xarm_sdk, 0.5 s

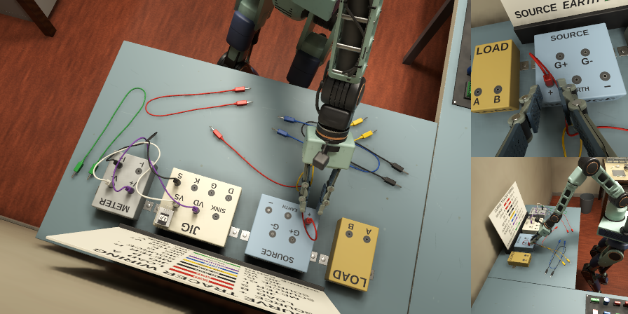R 504 384 900, 57 28 -77, 44 -90 0, 26. Base. Camera 729 342 1772, -23 -18 -95, -58 81 -1
arm.set_servo_cartesian([503.9, 383.6, 900.3, 179.9, -39.5, 26.3])
arm.set_gripper_position(160)
base.move(0.0, 0.0, 0.0)

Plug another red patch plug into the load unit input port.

arm.set_servo_cartesian([468.5, 366.4, 925.7, 171.3, -23.6, 40.2])
